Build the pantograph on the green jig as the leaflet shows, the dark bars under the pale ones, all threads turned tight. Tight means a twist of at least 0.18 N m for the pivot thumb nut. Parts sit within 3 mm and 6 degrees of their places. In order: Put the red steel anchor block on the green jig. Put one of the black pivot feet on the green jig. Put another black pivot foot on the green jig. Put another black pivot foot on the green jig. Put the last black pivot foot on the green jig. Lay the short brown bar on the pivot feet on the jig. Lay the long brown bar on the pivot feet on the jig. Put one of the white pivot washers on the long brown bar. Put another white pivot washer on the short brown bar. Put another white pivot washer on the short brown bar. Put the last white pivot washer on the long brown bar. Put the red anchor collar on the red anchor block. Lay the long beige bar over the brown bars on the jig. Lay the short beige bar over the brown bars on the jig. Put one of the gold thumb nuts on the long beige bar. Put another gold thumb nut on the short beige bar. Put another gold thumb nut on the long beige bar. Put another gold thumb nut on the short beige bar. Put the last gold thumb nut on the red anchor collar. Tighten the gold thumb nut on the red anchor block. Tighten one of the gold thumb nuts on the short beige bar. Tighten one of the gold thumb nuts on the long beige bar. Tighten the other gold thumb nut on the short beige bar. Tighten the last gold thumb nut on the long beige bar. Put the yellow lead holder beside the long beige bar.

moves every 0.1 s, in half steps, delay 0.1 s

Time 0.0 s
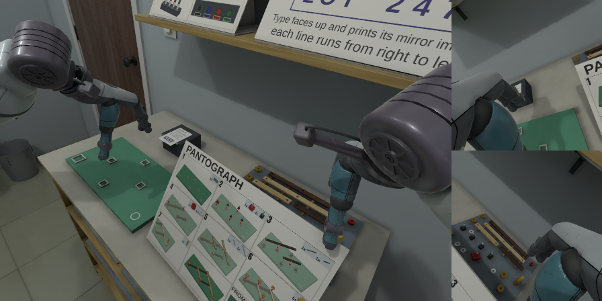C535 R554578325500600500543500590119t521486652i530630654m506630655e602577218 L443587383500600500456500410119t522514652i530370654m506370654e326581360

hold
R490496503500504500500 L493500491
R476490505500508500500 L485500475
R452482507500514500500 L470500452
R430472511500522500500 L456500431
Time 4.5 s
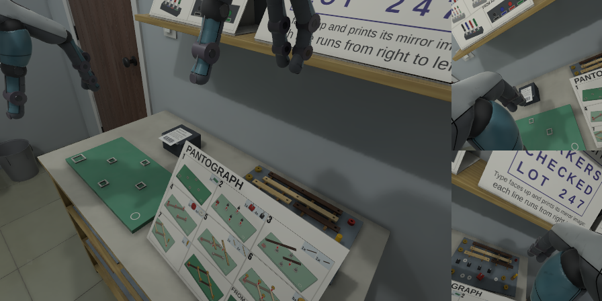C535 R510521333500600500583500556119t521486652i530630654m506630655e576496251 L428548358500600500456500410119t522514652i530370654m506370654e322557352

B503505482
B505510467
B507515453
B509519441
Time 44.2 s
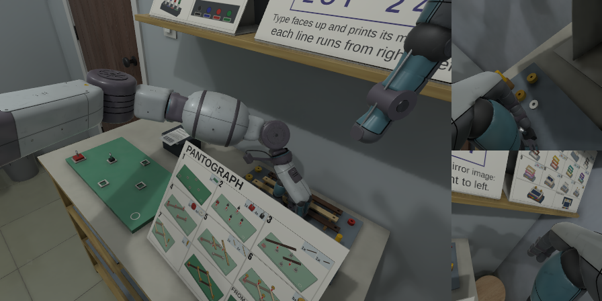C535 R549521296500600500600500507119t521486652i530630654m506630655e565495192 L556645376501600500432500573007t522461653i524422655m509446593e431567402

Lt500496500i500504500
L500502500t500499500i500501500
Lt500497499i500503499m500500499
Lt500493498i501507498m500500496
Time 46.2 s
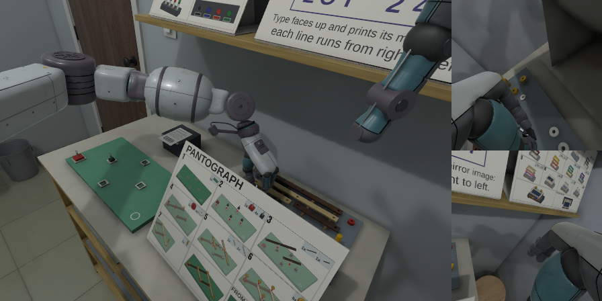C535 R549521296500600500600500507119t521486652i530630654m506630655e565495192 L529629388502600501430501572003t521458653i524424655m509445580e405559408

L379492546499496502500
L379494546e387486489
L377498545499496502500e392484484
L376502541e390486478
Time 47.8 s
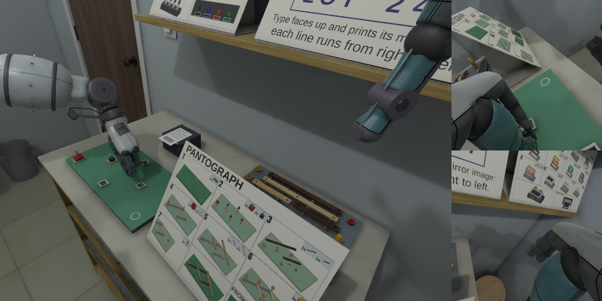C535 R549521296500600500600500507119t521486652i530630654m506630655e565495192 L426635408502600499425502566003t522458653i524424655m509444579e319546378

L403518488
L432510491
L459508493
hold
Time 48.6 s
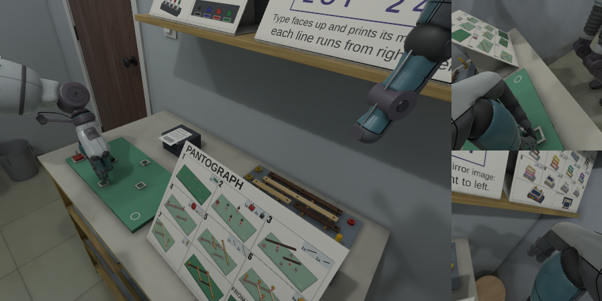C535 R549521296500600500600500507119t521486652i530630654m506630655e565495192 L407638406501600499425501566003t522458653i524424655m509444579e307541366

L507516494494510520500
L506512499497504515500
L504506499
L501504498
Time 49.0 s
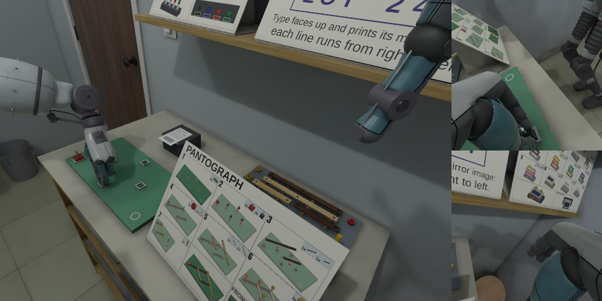C535 R549521296500600499600500507119t521486652i530630654m506630655e565495192 L407641405488599495429495570003t522458653i524424655m509444579e313542372

L504502499
L506504501500500498500
L504504501500500492500t501492498
L498502500501500485500
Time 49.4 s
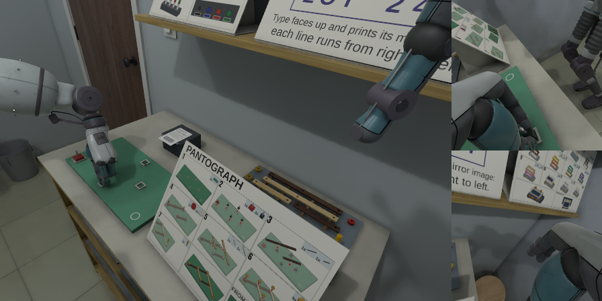C535 R549521296500600500600500507119t521486652i530630654m506630655e565495192 L408642404489599495429495570003t522458653i524425655m509444579e314542373

L494502499503500477500
L492504500502500473500
L492506500502500481500
hold
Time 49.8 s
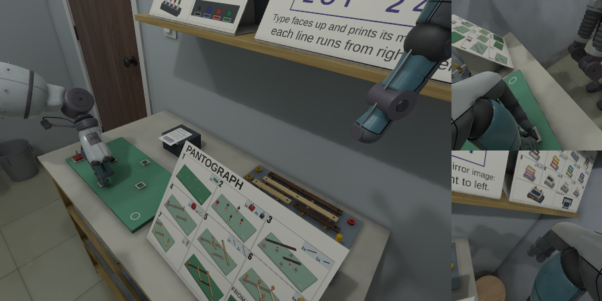C535 R549521296500600500600500507119t521486652i530630654m506630655e565495192 L408642404504600497429505570004t522459653i524425655m509444579e310542369

L500504500
L500502500
hold
hold
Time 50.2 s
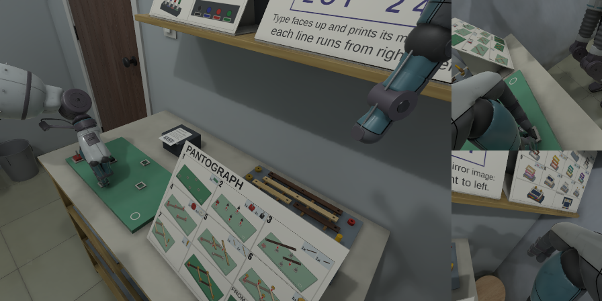C535 R549521296500600500600500507119t521486652i530630654m506630655e565495192 L407643404505600497429506570004t522459653i524425655m509444579e309542368

Lt501493498i501506498
Lt500498499i500502499
Lt500501500i500499500
hold
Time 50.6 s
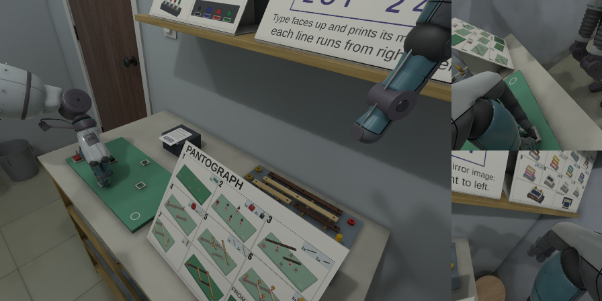C535 R549521296500600500600500507119t521486652i530630654m506630655e565495192 L407643404505600497429506570005t522459653i524424655m509444579e309542368

Lt500501500
Lt500502500i500499500
Lt500504500i499497500
Lt500508500i499493499m500502503
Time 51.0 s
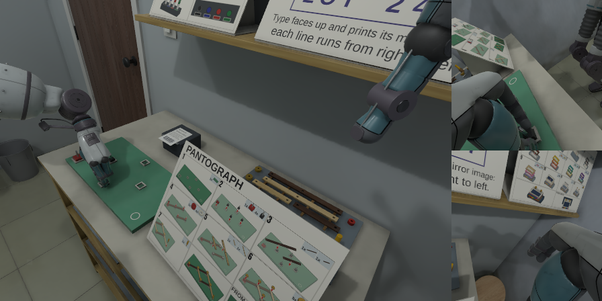C535 R549521296500600500600500507119t521486652i530630654m506630655e565495192 L407643404505600497429506570007t522461653i524423655m509444579e309542368

Lt500510501i499493500m500501504
Lt500506500m500501509
L500498500t500505500i500499500m500501509
L502488501t500503500m500502506e495506495
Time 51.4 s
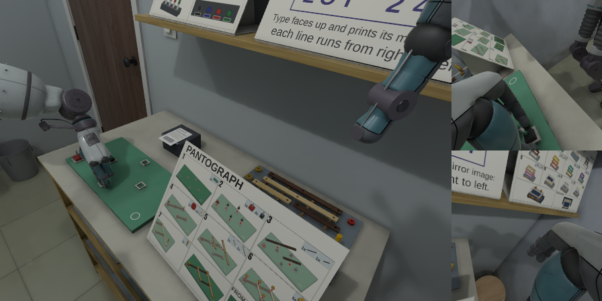C535 R549521296500600500600500507119t521486652i530630654m506630655e565495192 L407643404505600497429506570018t521469653i523415655m509446586e309542368

L511476502t500500501m499501504
L538472506500504500500t500498500m499500503
L565476508498508500500t500498500
L597486512498512500500m500499502
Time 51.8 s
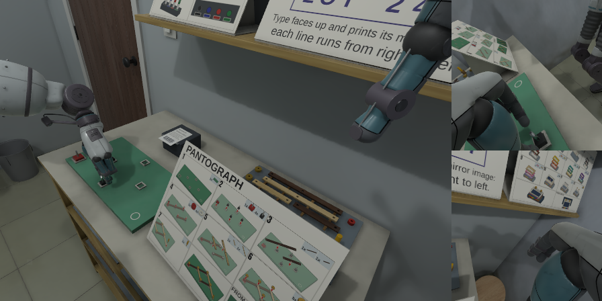C535 R549521296500600500600500507119t521486652i530630654m506630655e565495192 L412638405506600497430506571017t522469653i523416655m508447592e309543368

L619492516500514502500m500499501
L629498515502516501500
L630498513502518500500
L628498512502522500500
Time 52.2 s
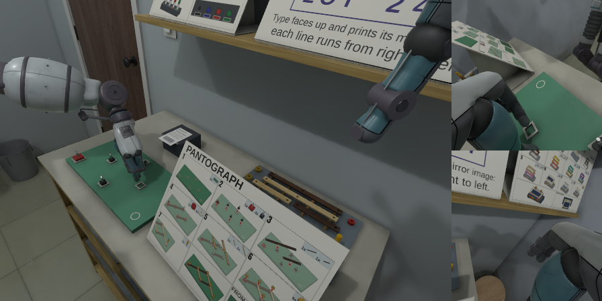C535 R549521296500600499600500507119t521486652i530630654m506630655e565495192 L436637408504600496438505578017t522469653i523416655m508446593e325547383

L628498512502526500500
L629496509502530500500
L630494505502534501500e641522560
L630492503502540501500
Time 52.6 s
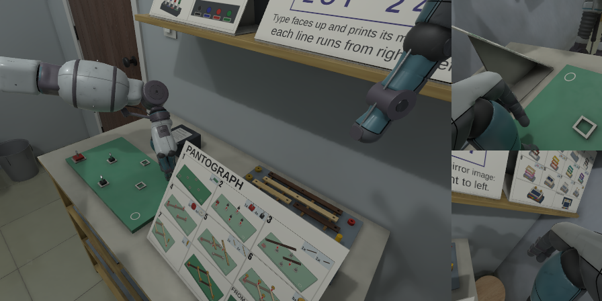C535 R549521296500600499600500507119t521486652i530630654m506630655e565495192 L462636410504600496455505589017t522469653i523416655m508446593e349554398

L630490501502544501500
L628492495502548501500
L629490491504550501500e669512521
L628490485504554501500e670504508
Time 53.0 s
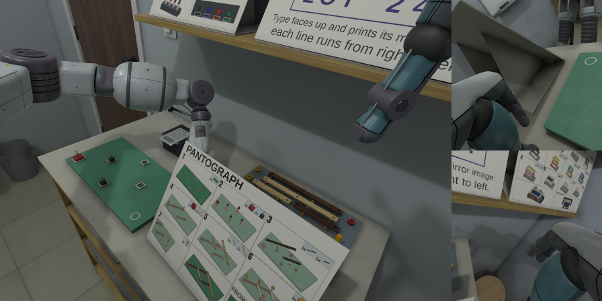C535 R549521296500600499600500507119t521486652i530630654m506630655e565495192 L489634410501600496485504599017t522469653i523416655m508446593e381558407

L627492479504556501500e671502495
L627496473504556499500e671504483
L626498469506554499500e668504472
L617502465506552501500e657502462
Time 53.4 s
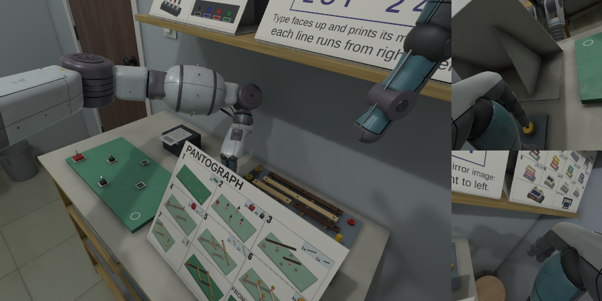C535 R549521296500600499600500507119t521486652i530630654m506630655e565495192 L515632405501600497524502597017t522469653i523416655m508446593e417559406

L605506466504546501500e642502455
L578508472504534499500
L553506480504520499500
L522502491502510500500
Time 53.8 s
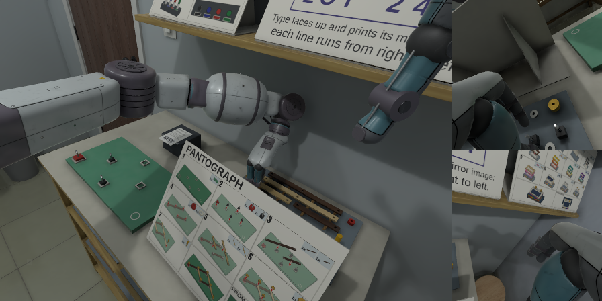C535 R550521296500600499600500507119t521486652i530630654m506630655e565495192 L535633399500600499551500586017t521469653i523416655m508446593e445560398

hold
L499500502
hold
L500504500t500499500
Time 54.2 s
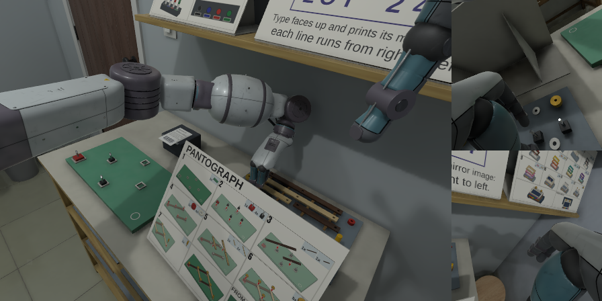C535 R549521296500600499600500507119t521486652i530630654m506630655e565495192 L536633398500600500553500584017t521469653i523416655m508446593e449560396

L496514493502504500500t500497500i500502500
L491524488500510500500t500499500i500500501
L490532484500510500500t500498500i500502500
L493536487500508500500t500501500i499500500
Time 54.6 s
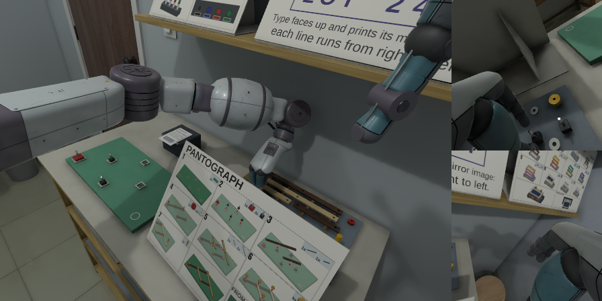C535 R549521296500600500600500507119t521486652i530630654m506630655e565495192 L536637396500600500557500582015t522467653i523416655m508446593e449562396

L496536493e503510497
L497532497500502500500i500499500
L500522500
L500516500
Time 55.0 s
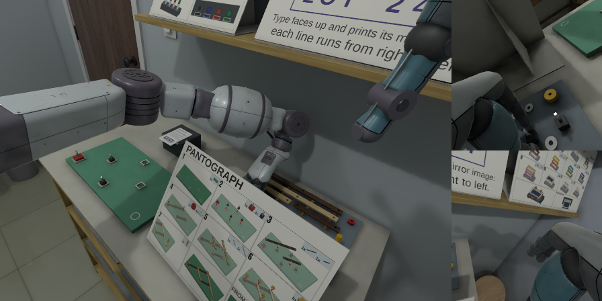C535 R549521296500600500600500507119t521486652i530630654m506630655e565495192 L535644395500600500559500581016t522468653i523416655m508446593e449564396

hold
hold
Lt500499500i500502500
Lt500495500i500505500
hold
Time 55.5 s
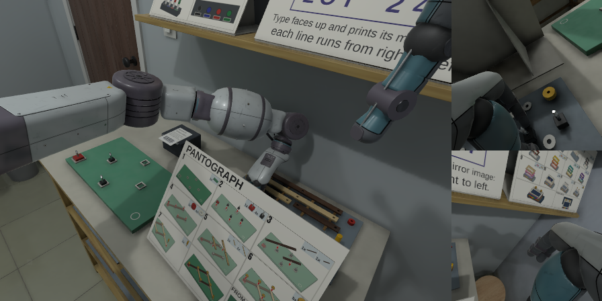C535 R549521296500600500600500507119t521486652i530630654m506630655e565495192 L535645395500600500559500581015t522467653i523417655m508446593e450565396

L500502500t500496500i501506500
Lt500496500i501506500
Li501506500
Lt500496500i501506500
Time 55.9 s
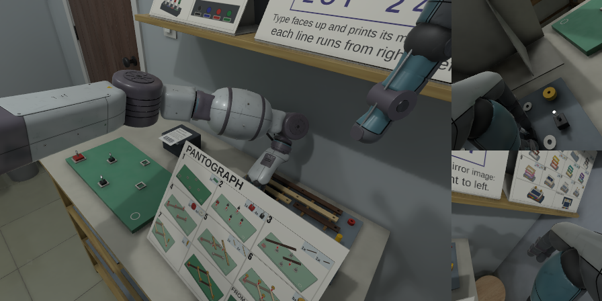C535 R549521296500600500600500507119t521486652i530630654m506630655e565495192 L535645395500600500559500581006t522461653i524423655m508446593e449565396

Lt500496500i501507500
Lt500498499i501504498
Lt500495498i501507497m500500497
Lt500491497i501509496m500501496
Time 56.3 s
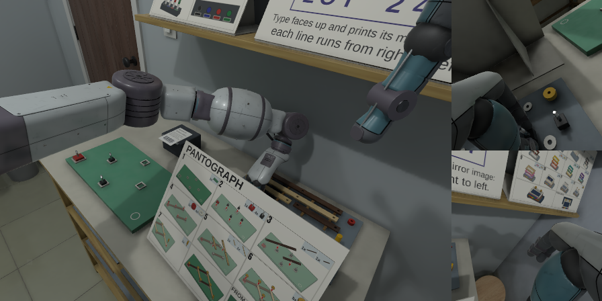C535 R549521296500600500600500507119t521486652i530630654m506630655e565495192 L535645395500600500559500581004t522461653i524426655m508446593e449565396

Lm500500496
Lt501491498m500500496
Lm500500496
Lm500500496
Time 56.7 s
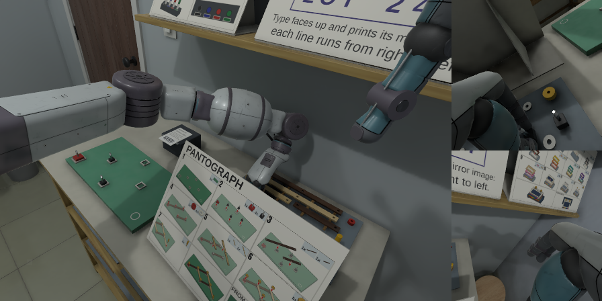C535 R549521296500600500600500507119t521486652i530630654m506630655e565495192 L535645395500600500559500581003t521460653i524426655m508446588e449565396

hold
Lm500500496
L500498500
L500484500m500500496
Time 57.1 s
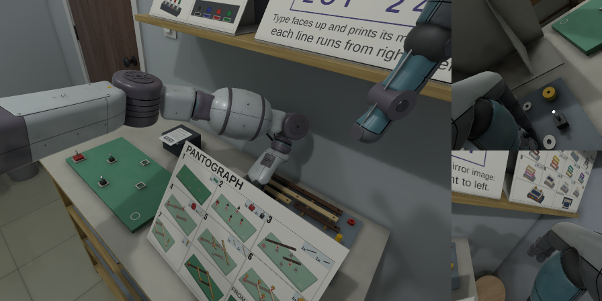C535 R549521296500600500600500507119t521486652i530630654m506630655e565495192 L535645395500600500559500581003t521460653i524426655m508446583e449565396

L496464501
L479446507500492500500m500499498
L458438514500482500500e437468529
L428440525500468500500e398468540
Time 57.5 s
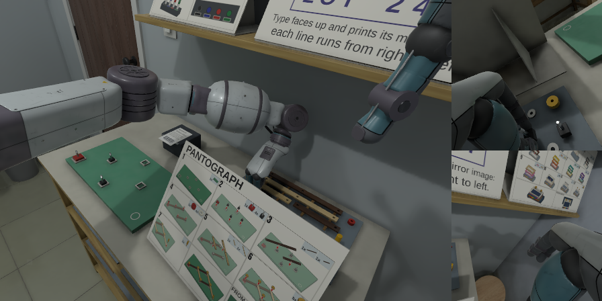C535 R549521296500600500600500507119t521486652i530630654m506630655e565495192 L532637396500600501556499583003t521460653i524426655m508445579e446563397

L402450531498458500500e373474544
L386464539498450500500e347482539
L380474542498446499500e339486531
L379482544498444499500e336490519
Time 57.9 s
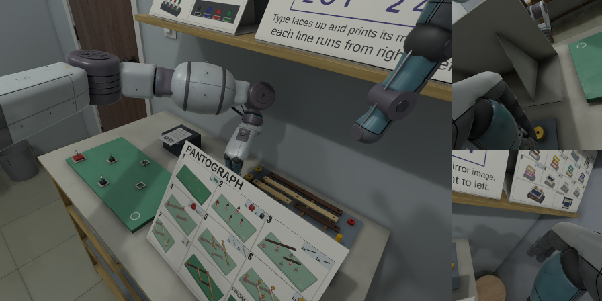C535 R549521296500600500600500507119t521486652i530630654m506630655e565495192 L513628402500600502529498596004t521460653i524426655m508445579e422557406

L379490544498442499500e340492508
L381494546498440499500e339492496
L382500550498440500500e343492485
L383506552498440500500e349494475
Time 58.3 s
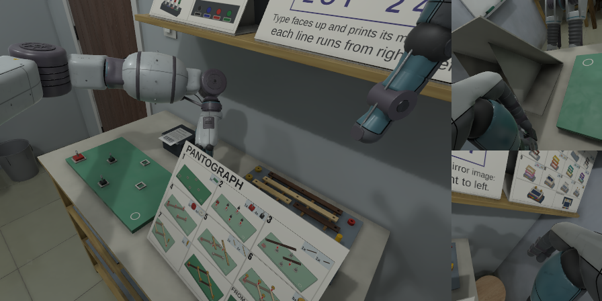C535 R549521296500600500600500507119t521486652i530630654m506630655e565495192 L488625411501600502488499599004t521460653i524426655m508445579e389554408

L383510552498440499500e355490468
L385516551500440498500
L385520551500442500500
L386526549500444500500
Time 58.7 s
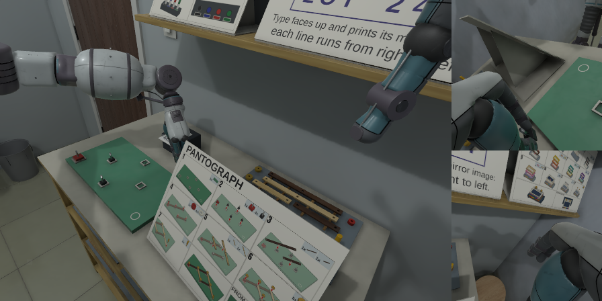C535 R549521296500600500600500507119t521486652i530630654m506630655e565495192 L465628422500600501447499585004t521460653i524426655m508445579e359553402

L388532550500446498500
L396534547500448498500
L407532542500454500500
L429526531502466500500
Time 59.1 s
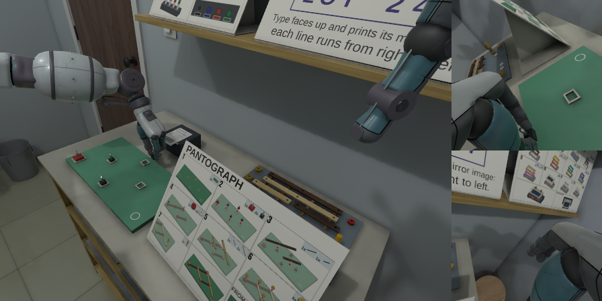C535 R549521296500600500600500507119t521486652i530630654m506630655e565495192 L442634432500600500419500559004t521460653i524426655m508445579e337551391

L454520521502478500500
L478512509
L493504504t502491498i501508498m500499499
hold
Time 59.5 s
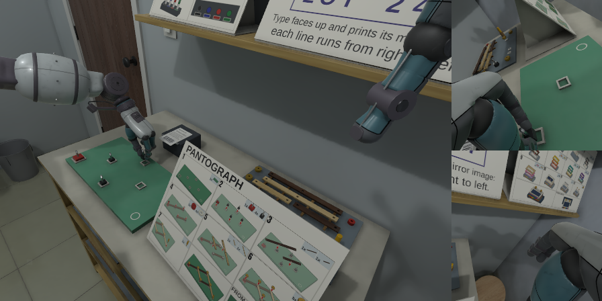C535 R549521296500600500600500507119t521486652i530630654m506630655e565495192 L434638436500600501412500548004t521460653i524426655m508445579e329549386

hold
L503504497500506510500
L507508494498514519500
L511512493497518523500
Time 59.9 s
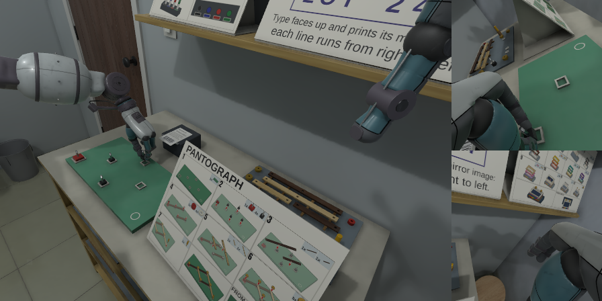C535 R549521296500600500600500507119t521486652i530630654m506630655e565495192 L434638436498600501413498549004t522459653i524425655m509444578e330549387

L509512494497516523500
L505512497498510519500
L504510499499504513500
L502508500499502506500
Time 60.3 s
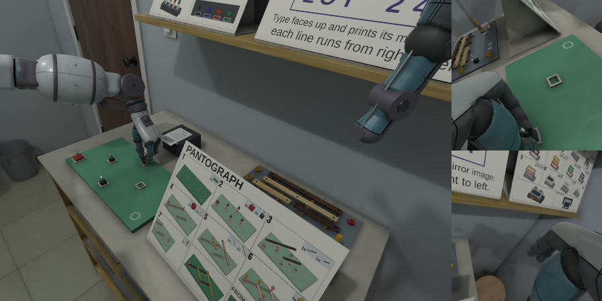C535 R549521296500600499600500507119t521486652i530630654m506630655e565495192 L435641435483598500420486558004t522459653i524425655m509444578e338551392

hold
L504502499
L508502500
L506502501501500494500
